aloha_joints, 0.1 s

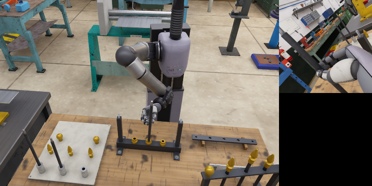R joints 119 27 33 131 27 114 57, 499 -178 220, 100 0 -1, -1 -100 -4, 7, tips 12 34 105, 18 53 107, 3 54 106, -8 34 55. Torso joints 829. Base. Camera 1177 -276 906, -79 6 -61, 7 100 0
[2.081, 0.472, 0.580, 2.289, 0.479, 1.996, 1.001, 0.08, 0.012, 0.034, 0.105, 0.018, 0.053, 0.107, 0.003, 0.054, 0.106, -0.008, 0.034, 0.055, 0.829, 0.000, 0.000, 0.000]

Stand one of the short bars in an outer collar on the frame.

[2.071, 0.171, 0.581, 2.214, 0.816, 2.017, 1.229, 0.00, 0.013, 0.048, 0.099, 0.017, 0.045, 0.105, 0.004, 0.048, 0.105, -0.008, 0.034, 0.055, 0.829, 0.000, 0.000, 0.000]
